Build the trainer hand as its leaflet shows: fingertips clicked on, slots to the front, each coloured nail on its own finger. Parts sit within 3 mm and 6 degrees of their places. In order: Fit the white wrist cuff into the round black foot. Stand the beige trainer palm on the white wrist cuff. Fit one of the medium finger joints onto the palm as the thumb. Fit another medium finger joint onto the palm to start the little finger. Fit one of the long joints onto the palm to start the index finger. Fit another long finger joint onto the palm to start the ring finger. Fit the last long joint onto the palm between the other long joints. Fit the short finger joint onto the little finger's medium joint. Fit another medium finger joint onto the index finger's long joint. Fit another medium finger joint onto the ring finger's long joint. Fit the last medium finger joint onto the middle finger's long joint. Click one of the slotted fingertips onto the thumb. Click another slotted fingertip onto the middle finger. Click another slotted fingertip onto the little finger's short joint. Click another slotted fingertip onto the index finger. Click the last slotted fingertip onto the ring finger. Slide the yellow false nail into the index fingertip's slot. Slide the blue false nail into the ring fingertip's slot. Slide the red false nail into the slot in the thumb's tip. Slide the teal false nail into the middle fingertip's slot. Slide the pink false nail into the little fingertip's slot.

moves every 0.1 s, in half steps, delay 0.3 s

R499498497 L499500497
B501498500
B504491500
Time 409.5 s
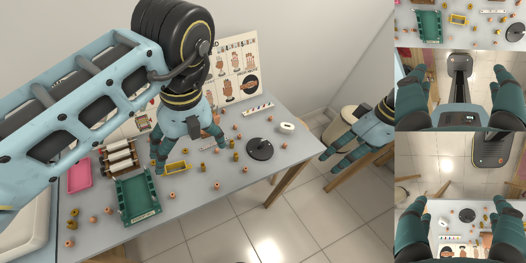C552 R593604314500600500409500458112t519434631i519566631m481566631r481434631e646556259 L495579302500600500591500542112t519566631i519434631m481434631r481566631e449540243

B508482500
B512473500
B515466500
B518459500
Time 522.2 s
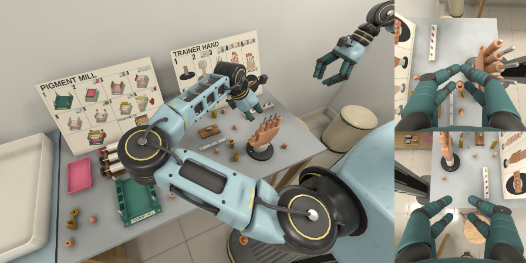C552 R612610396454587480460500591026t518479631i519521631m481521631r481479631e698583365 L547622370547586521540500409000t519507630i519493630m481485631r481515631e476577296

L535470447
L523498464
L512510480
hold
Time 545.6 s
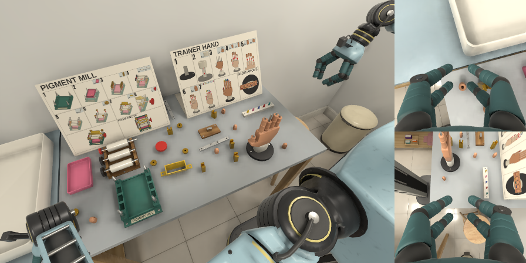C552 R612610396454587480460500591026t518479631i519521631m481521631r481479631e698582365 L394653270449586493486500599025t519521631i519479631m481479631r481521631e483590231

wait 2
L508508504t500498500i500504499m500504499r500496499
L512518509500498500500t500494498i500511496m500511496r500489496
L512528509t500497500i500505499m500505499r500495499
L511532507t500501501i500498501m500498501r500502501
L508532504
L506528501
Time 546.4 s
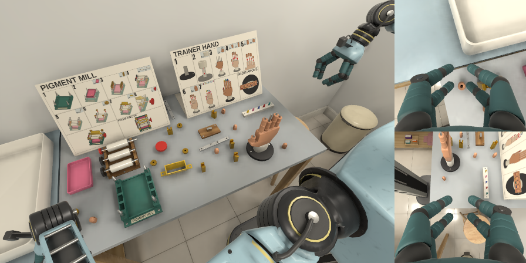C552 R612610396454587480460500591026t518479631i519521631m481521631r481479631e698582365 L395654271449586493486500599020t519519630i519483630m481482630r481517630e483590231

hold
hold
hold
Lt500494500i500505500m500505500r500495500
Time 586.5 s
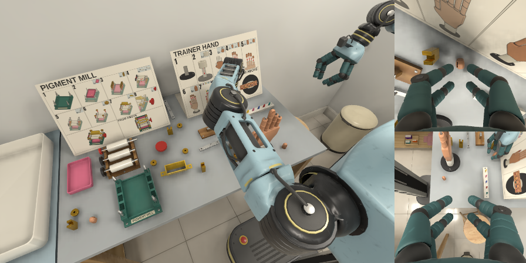C552 R613610396454587480460500591026t518479631i519521631m481521631r481479631e698583365 L531660409500600500563500578022t519519631i519481631m481481631r481519631e517587335

hold
Lt500494500i500505500m500504500r500495500
hold
Lt500494500i500505500m500505500r500495500
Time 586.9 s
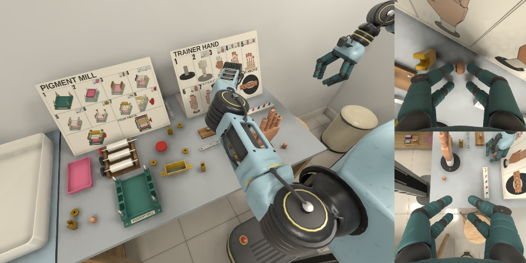C552 R613610396454587480460500591026t518479631i519521631m481521631r481479631e698583365 L531664409500600500562500578022t519519631i519481631m481481631r481519631e518590335

Lt500499500i500501500m500505500r500495500
Lm500504500r500495500
Lm500505500r500495500
Lm500505500r500495500
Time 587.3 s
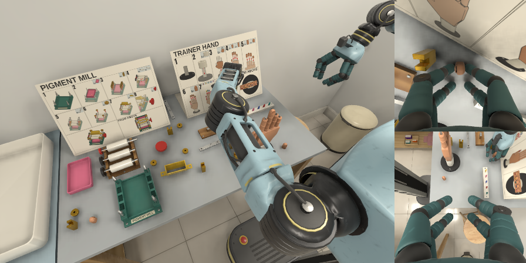C552 R613610396454587480460500591026t518479631i519521631m481521631r481479631e698583365 L531665409500600500562500578014t519514632i519484632m481485631r481515631e518590335

Lr500495500
Lm500505500r500495500
Lt500498499i500502499m500503500r500498500
Lt500490496i500514495m500511495r500489494
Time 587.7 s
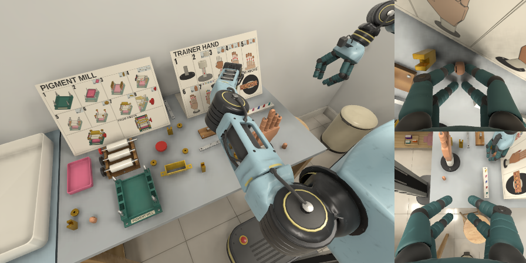C552 R613610396454587480460500591026t518479631i519521631m481521631r481479631e698583365 L531664409500600500562500578015t519515632i519483632m481490631r481509631e518590335

Lt500483492i500525488m500521487r500478486
Lt500479489i500532482m500528481r500471480
hold
hold
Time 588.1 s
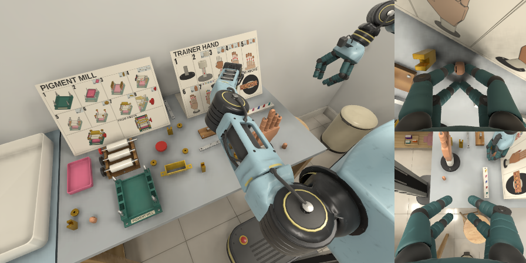C552 R613610396454587480460500591026t518479631i519521631m481521631r481479631e698583365 L531665409500600500562500578013t519513631i519484631m481493631r481506631e518590335

Lt500481491i500532482
hold
hold
L498498497
hold
L499498496
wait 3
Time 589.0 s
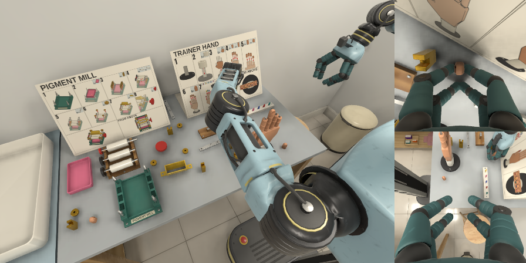C552 R613610396454587480460500591026t518479631i519521631m481521631r481479631e698583365 L531664409500600500562500578010t519512630i519485631m481495630r481505630e518590335

L499480496
L499464496
L499456496
L498458497
L499470496
hold
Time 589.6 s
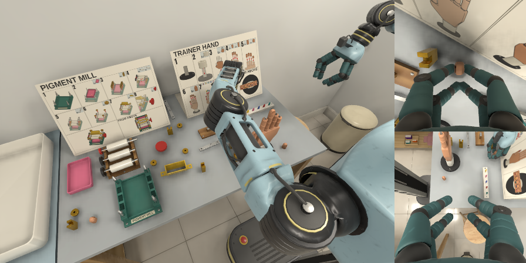C552 R613610396454587480460500591026t518479631i519521631m481521631r481479631e698583365 L531661409500600500562500578010t519512630i519485631m481495630r481505630e517588335

hold
hold
hold
L509488488500494500500
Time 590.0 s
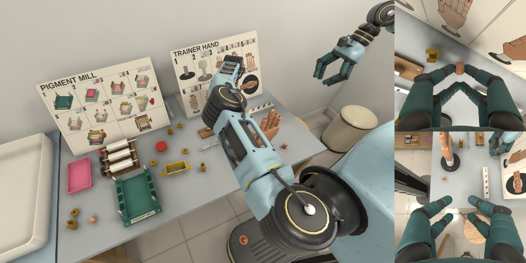C552 R613610396454587480460500591026t518479631i519521631m481521631r481479631e698583365 L531657409500600500562500578010t519512630i519485631m481495630r481505630e516585335

L518472478500486500500e485468491
L533450461500474500500
L545432447498466501500
L553420435498458501500
L560412430496454501500
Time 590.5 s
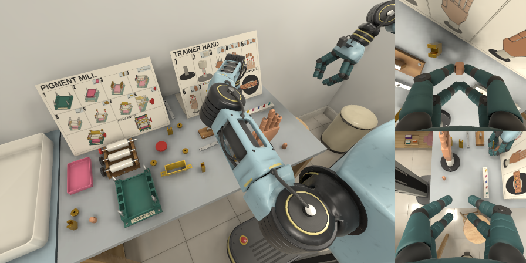C552 R613610396454587480460500591026t518479631i519521631m481521631r481479631e698583365 L533654407500600500559500581010t519512630i519485631m481495630r481505630e514583334

L563408428496452501500
L563408425496452501500t500482492i500532481
L563408425496452501500
L563408425496452501500
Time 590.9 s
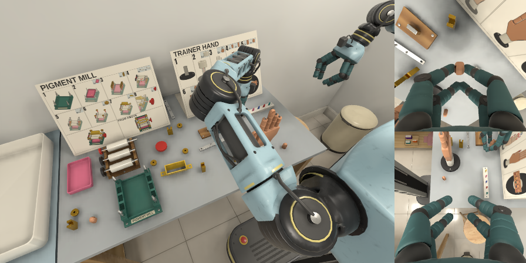C552 R613610396454587480460500591026t518479631i519521631m481521631r481479631e698583365 L542642398499600500539500592010t519512630i519485631m481495630r481505630e509572331

L564408427494452499500
L564408427496452498500
L563408428497452500500
L563410428496452501500e522438473
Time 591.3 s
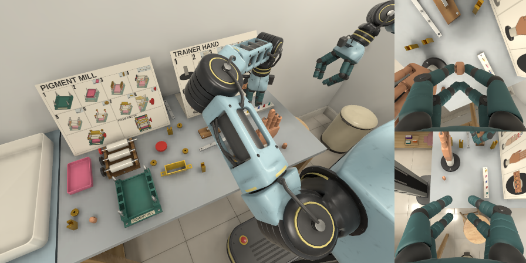C552 R613610396454587480460500591026t518479631i519521631m481521631r481479631e698583365 L552627386498600499513502599011t519512630i519485631m481495630r481505630e508561326

L563426428494452499500
L564448429494452499500
L556482436496458498500
L546514446496464498500
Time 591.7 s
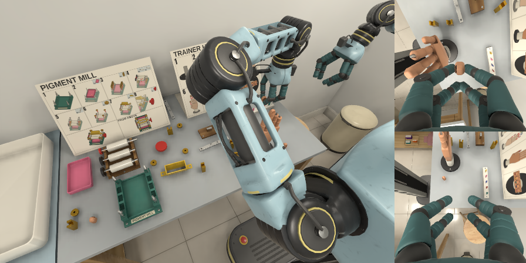C552 R613610396454587480460500591026t518479631i519521631m481521631r481479631e698583365 L561615376499600497490502599011t519512630i519486631m481495630r481505630e510551322

L530532464
L517536479497488500500
L505526491
L501514494
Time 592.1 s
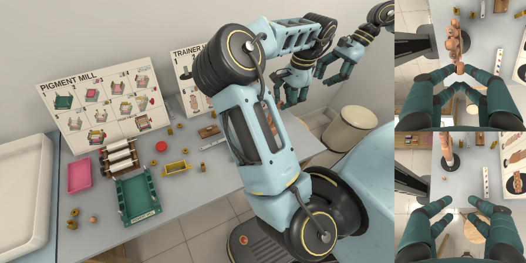C552 R613610396454587480460500591026t518479631i519521631m481521631r481479631e698583365 L570610366500600496466504594011t519512630i519486631m481495630r481505630e513544319

hold
L499500496
hold
hold
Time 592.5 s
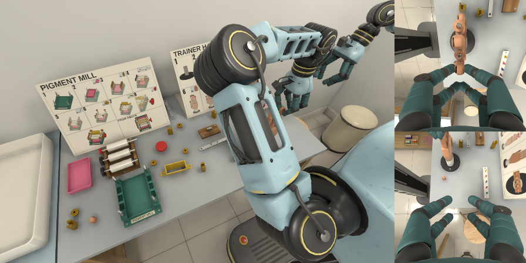C552 R613610396454587480460500591026t518479631i519521631m481521631r481479631e698583365 L572615364500600494461505592011t519512630i519486631m481495630r481505630e513545320

L499506498503500500500
L499512498
L499518496
L499518496
L499518496
L498518497
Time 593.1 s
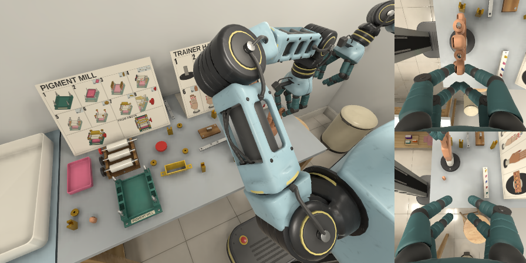C552 R613610396454587480460500591026t518479631i519521631m481521631r481479631e698583365 L572616364500600495461505592011t519512630i519486631m481495630r481505630e513545320

L498520497
L498522497
hold
hold
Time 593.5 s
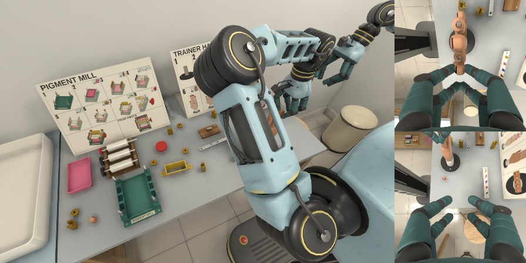C552 R613610396454587480460500591026t518479631i519521631m481521631r481479631e698583365 L572618364500600495461504592010t519512630i519486630m481495630r481505630e513546320

hold
L498504497
L498498497
L498494497
L498490497
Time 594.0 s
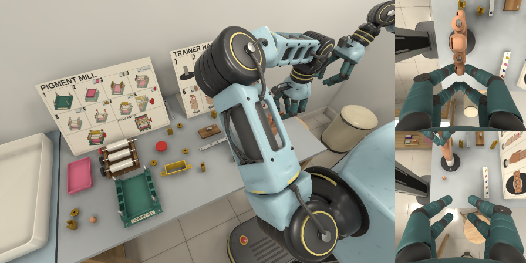C552 R613610396454587480460500591026t518479631i519521631m481521631r481479631e698583365 L572619364500600496461504592010t518512630i519486630m481495630r481505630e513546321

L500490497
L500490497
hold
hold
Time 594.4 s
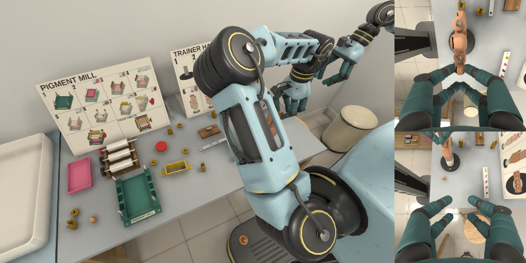C552 R612610396454587480460500591026t518479631i519521631m481521631r481479631e698583365 L572619364500600495461504592010t519513631i519486630m481495630r481505630e513546321

hold
hold
L499502496
L499504496t500485493i500524488m500521487r500479487
Lt500495498i500509497m500507496r500492496
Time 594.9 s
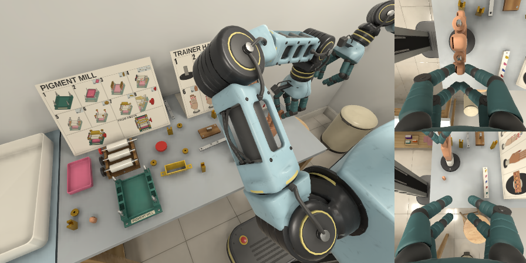C552 R613610396454587480460500591026t518479631i519521631m481521631r481479631e698583365 L572618364500600495461504592010t519513631i519486630m481495630r481505630e513546320

L500502497t500501500i500499500m500499500r500501500
Lt500503500i500497500m500497500r500503500
Lt500505500i500496500m500496500r500505500
Lt500509500i500491499m500488500r500513500
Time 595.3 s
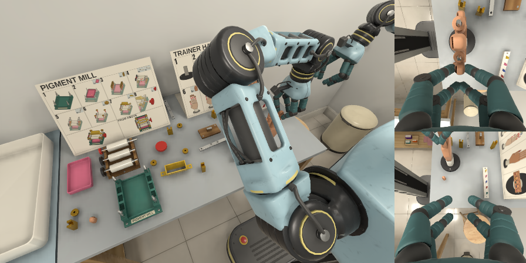C552 R613610396454587480460500591026t518479631i519521631m481521631r481479631e698583365 L572619364500600495461504592012t519513631i519485631m481494630r481505630e513546320

Lt500506500i500493500r500513501
Lt500502500i500499500m500491500
L498496497r500505500
L498480497
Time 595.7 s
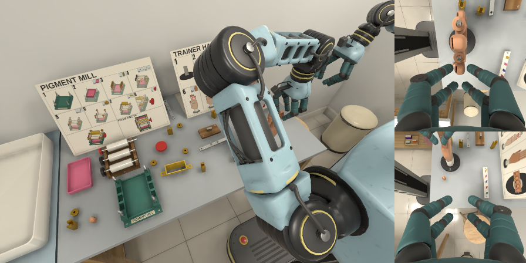C552 R613610396454587480460500591026t518479631i519521631m481521631r481479631e698583365 L573619364500600495461504592026t519521631i519479631m481486631r481513631e513546321

L495456497i500501500m500498501
L480426488
L460408478503502500500
L426418461503504500500e443474438
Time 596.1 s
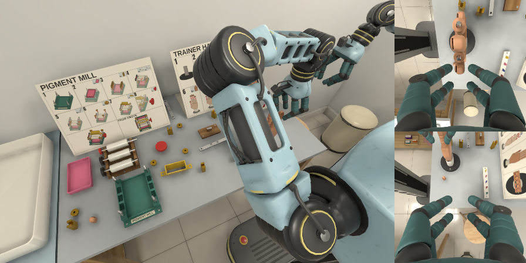C552 R613610396454587480460500591026t518479631i519521631m481521631r481479631e698583365 L572617364500600495461504592026t519521631i519479631m481480631r481521631e513546320

L398442448501508502500e421486422
L378472438500510500500e407502413
L369496433498510501500
L367516434498510501500
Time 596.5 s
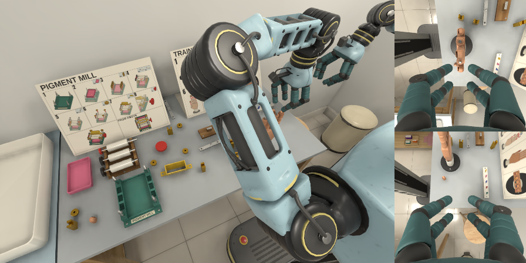C552 R613610396454587480460500591026t518479631i519521631m481521631r481479631e698583365 L565604361500600497462503593026t519521631i519479631m481478631r481521631e508542314

L369530433498510501500
L369538433498510501500
L369542433498510501500
L370544432498510501500e436568390
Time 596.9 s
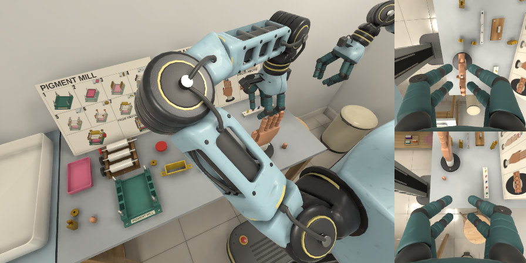C552 R612610396454587480460500591026t518479631i519521631m481521631r481479631e698583365 L544603351500600498468502595026t519521631i519479631m481478631r481521631e493544299

L371544433500510503500e447574387
L371544433500510503500e457582387
L373544435500510503500e468586388
L371544433500510503500
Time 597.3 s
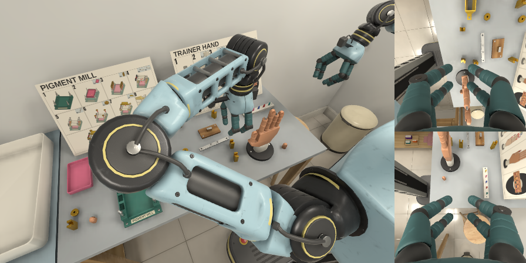C552 R612610396454587480460500591026t518479631i519521631m481521631r481479631e698583365 L523610341501600498473502596026t519521631i519479631m481478631r481521631e479554282

L371544433498510501500
L371544433500510503500
L371544433500508503500
L371544433500508503500
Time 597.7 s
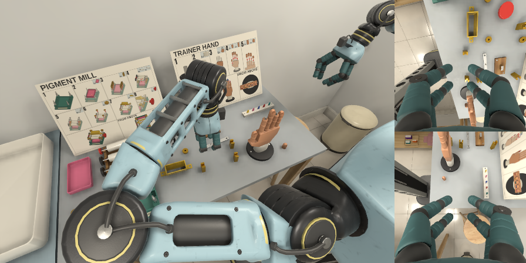C552 R612610396454587480460500591026t518479631i519521631m481521631r481479631e698583365 L502617331501600499478501598026t519521631i519479631m481478631r481521631e473568263

L373544435500510503500
L371546433500510503500
L370544434500510503500
L369544433500510503500
